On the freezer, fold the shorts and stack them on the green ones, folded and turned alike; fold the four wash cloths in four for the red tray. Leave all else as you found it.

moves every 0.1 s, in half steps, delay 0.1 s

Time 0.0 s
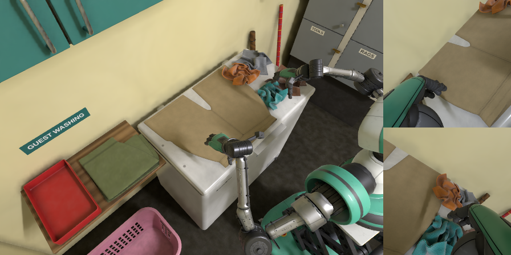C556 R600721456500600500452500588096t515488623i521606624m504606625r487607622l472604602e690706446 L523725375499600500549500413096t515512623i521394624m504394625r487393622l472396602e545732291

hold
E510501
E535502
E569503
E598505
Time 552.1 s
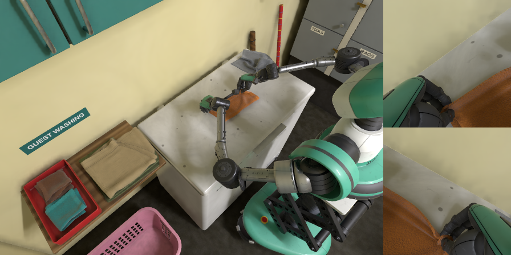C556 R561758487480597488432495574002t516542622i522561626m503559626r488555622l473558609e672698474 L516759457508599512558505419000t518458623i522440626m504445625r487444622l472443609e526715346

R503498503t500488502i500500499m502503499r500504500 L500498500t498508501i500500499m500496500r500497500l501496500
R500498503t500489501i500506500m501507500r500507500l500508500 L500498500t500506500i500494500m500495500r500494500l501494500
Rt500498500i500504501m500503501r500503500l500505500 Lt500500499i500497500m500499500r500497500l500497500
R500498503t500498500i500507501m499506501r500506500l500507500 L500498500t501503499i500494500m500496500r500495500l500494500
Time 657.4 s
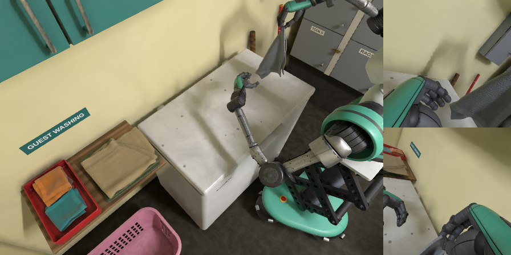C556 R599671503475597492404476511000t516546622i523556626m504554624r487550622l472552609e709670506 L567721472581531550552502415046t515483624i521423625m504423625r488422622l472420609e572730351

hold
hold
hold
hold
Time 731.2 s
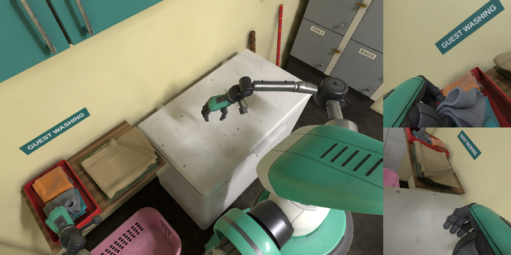C556 R518729420491600500400491499050t515514624i521579625m504579625r487580622l472581609e630687416 L363747324462582543559558443000t511458621i516440625m506455562r490457556l478458551e467714247

hold
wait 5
L497498500
L494496501t509469483i508538479
L496496499498500499500t507477489i505530486m500500502r500501502l500501501
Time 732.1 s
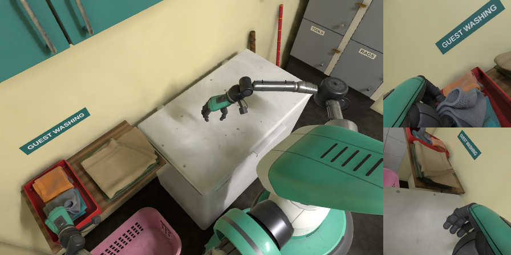C556 R518729420491600500400491499050t515514624i521579625m504579625r487580622l472581609e630687416 L363747325462582543559558443000t511458621i516440625m506455562r490457556l478458551e467714247

L497496500t505496499i501512496m500501504r500501504l501503503
L497496500498502499500t504510502i499497500m500501509r500503507l501502505
L497498500t504509503m500501506r500502508
L498498499498500499500t505514502i499491500r500501505l500500503
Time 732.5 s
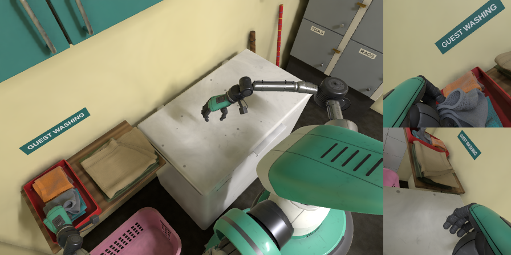C556 R518729420491600500400491499050t515514624i521579625m504579625r487580622l472581609e630687416 L362746325463583543559556442005t513467624i515438625m506456570r490460563l479460556e466714248

L500496500498500499500t503508501i499495500m500500502r500500502
L500494500498502499500t501509500i499492500m500500502r500500501l500500502
L500496500497502498500t499501500i500498501m500500502r500500501
L502498497497502498500t499504500i500494501m500500502l500500502
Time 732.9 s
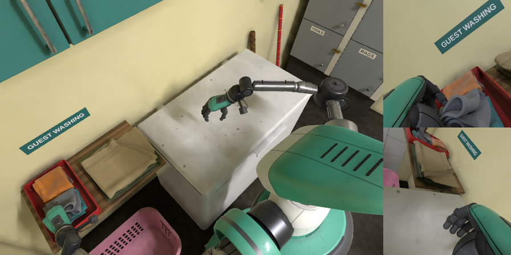C556 R518729420491600500400491499050t515514624i521579625m504579625r487580622l472581609e630687416 L362746324464584541559555441019t516477625i515430625m507456572r490460565l478460558e465713249

L507498490497502498500t499501500i500498500m500500502
L513498483497504498500t500505500i500495500l501500501
L517496478497504498500t500501500i500500499
L518498476498504496500t500505500i500495500e506480472
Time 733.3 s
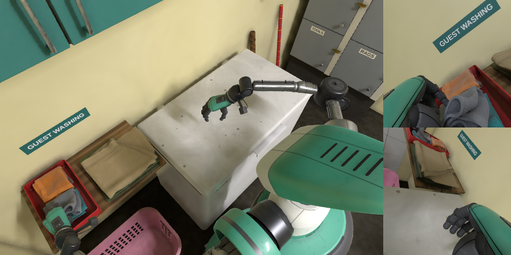C556 R518729420491600500400491499050t515514624i521579625m504579625r487580622l472581609e630687416 L364746321467585540559552438024t515480625i515426626m507456574r490460566l479460559e466711245

L519496479496504495500
L519496482
L518494483495502496500i500499500
L516492482495504496500
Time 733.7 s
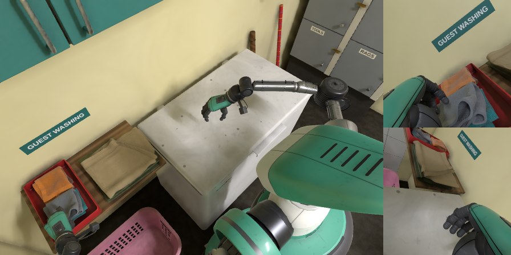C556 R518729420491600500400491499050t515514624i521579625m504579625r487580622l472581609e630687416 L368745317470587539559549436029t515483625i515423626m507456574r490460566l479460559e467706239

L517488485495504496500
L516488489495504496500
L516486495494504495500
L516480502493504492500
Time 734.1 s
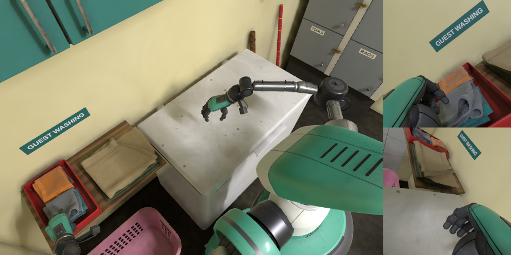C556 R518729420491600500400491499050t515514624i521579625m504579625r487580622l472581609e630687416 L372742315474589536558545432029t515484625i515423625m507456574r490460566l479460559e468701236

L520474510492504491500
L527464518490504490500
L530458523490506487500
L534452528490506487500
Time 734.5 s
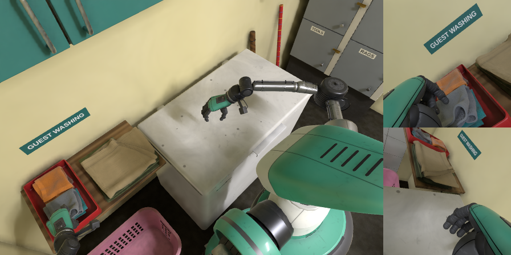C556 R518729420491600500400491499050t515514624i521579625m504579625r487580622l472581609e630687416 L378736318482593531559535427029t515484625i515423625m507456574r490460566l479460559e467694235

L534450528490506487500
L523466520493504490500
hold
hold
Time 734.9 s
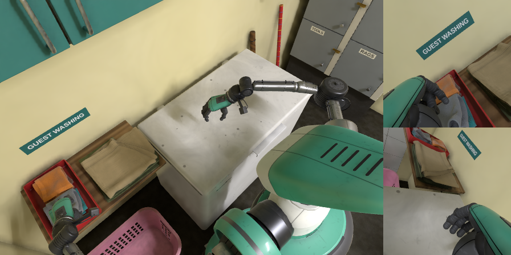C556 R518729420491600500400491499050t515514624i521579625m504579625r487580622l472581609e630687416 L383729322489596526559527424029t515484625i515423625m507456574r490460566l479460559e465690236

hold
hold
hold
Le500518503
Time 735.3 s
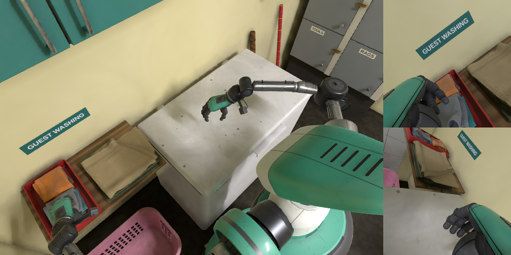C556 R518729420491600500400491499050t515514624i521579625m504579625r487580622l472581609e630687416 L383729322489596526559527424029t515484625i515423625m507456574r490460566l479460559e465690237

L502500501e503532502
Le502542507
Le503546510
L500500503e503552515
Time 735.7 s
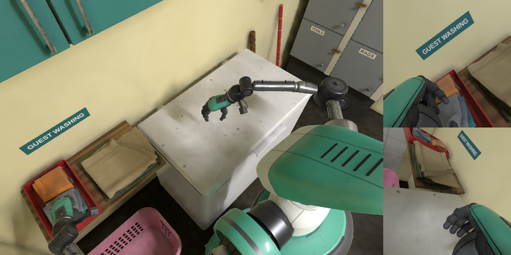C556 R518729420491600500400491499050t515514624i521579625m504579625r487580622l472581609e630687416 L383729322489596526559527424029t515484625i515423625m507456574r490460566l479460559e466696237

L500498503e503554520
Le505556524
L500500500499502502500e505552526
Le502530517
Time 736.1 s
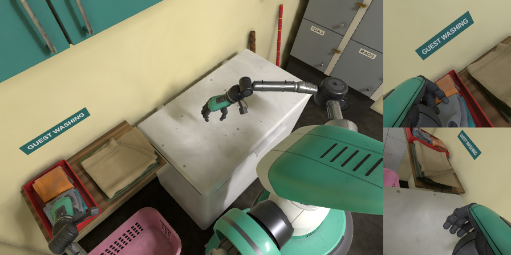C556 R518729420491600500400491499050t515514624i521579625m504579625r487580622l472581609e630687416 L383729322489596526559527424029t515484625i515423625m507456574r490460566l479460559e467710243

L500498500500500500500
hold
hold
hold
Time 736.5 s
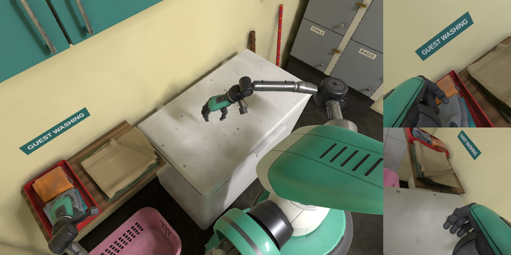C556 R518729420491600500400491499050t515514624i521579625m504579625r487580622l472581609e630688416 L383729322489596526559527424029t515484625i515423625m507456574r490460566l479460559e467711243

L474506505500498503500t500501500i500499500
L449510511502496504500t500502500i500498500
L439512514502494504500
L442514513501494506500t500502500i500498500
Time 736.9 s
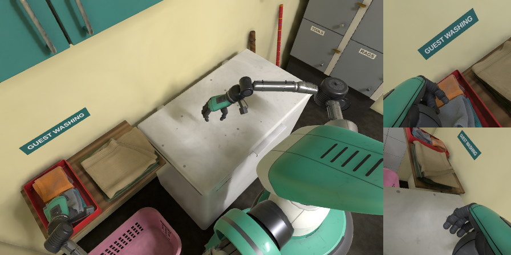C556 R518729420491600500400491499050t515514624i521579625m504579625r487580622l472581609e630688416 L374731324487595527560529426031t515485625i515421625m507456574r490460566l479460559e463710250

L446514511501494506500
L451514511502496504500t500502500i500498500
L457514510502496504500
L464514510501496506500t500502500i500498500
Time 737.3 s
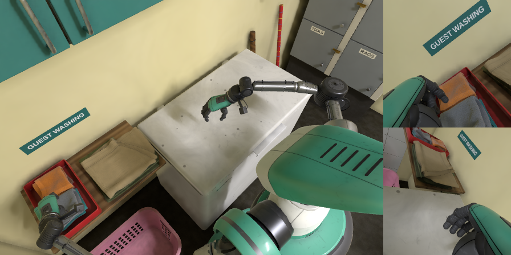C556 R518729420491600500400491499050t515514624i521579625m504579625r487580622l472581609e630688416 L364733326484595527561531428034t515487625i515420625m507456574r490460566l479460559e460711258

L475516509
L484516508500498503500
L491518505
L495520504
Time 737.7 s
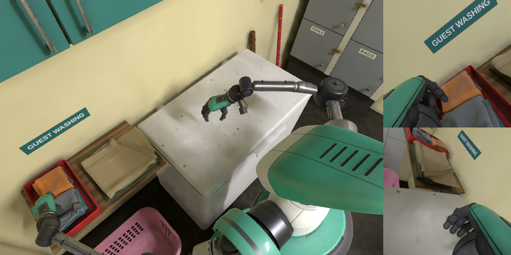C556 R518729420491600500400491499050t515514624i521579625m504579625r487580622l472581609e630688416 L359738328481594527562533429036t515488625i515418625m507456574r490460566l479460559e459711266

L498524503
L499526504
L498524503
L499522502
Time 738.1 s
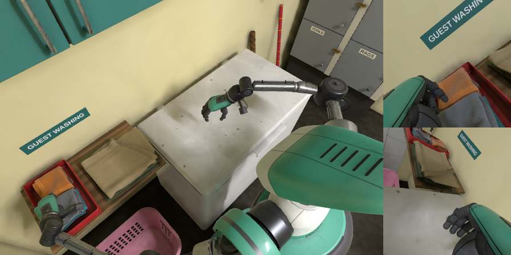C556 R518729420491600500400491499050t515514624i521579625m504579625r487580622l472581609e630688416 L358743329481594527562533429036t515488625i515418625m507456574r490460566l479460559e459713268

L500518503
L500514503
L501506506
L504504508
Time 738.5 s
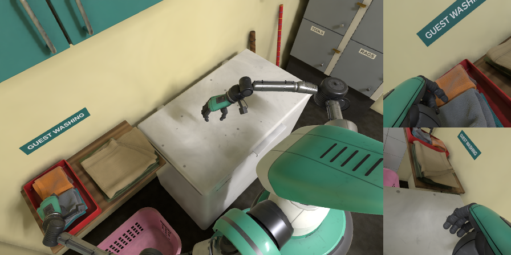C556 R518729420491600500400491499050t515514624i521579625m504579625r487580622l472581609e630688416 L358746330481594527562533429036t515488625i515418625m507456574r490460566l479460559e459714269

L510502510
L514502511
L517500511
L519500512
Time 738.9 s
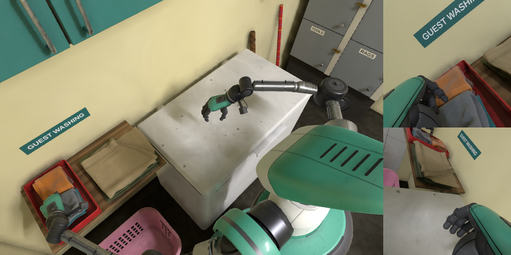C556 R518729420491600500400491499050t515514624i521579625m504579625r487580622l472581609e630688416 L361747332481594527562533429036t515488625i515418625m507456574r490460566l479460559e460715267

L519502512
L516502512
L513502510
L511504509
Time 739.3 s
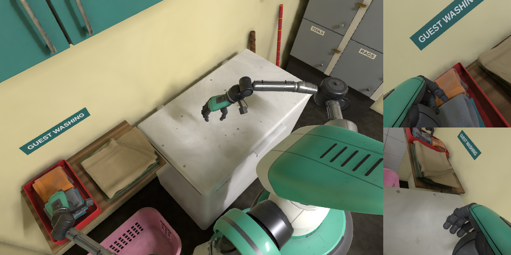C556 R518729420491600500400491499050t515514624i521579625m504579625r487580622l472581609e630688416 L364747334481594527562533429036t515488625i515418625m507456574r490460566l479460559e461717265

L510506507
L510506507
L510506507
L508504506
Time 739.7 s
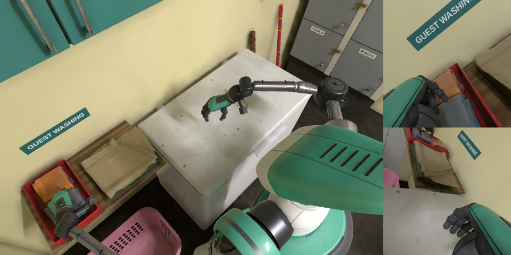C556 R518729420491600500400491499050t515514624i521579625m504579625r487580622l472581609e630688416 L366749336481594527562533429036t514488625i515418625m507456574r490460566l479460559e462718264

L506504505t501501500
L505502504
L504496501
L504490501
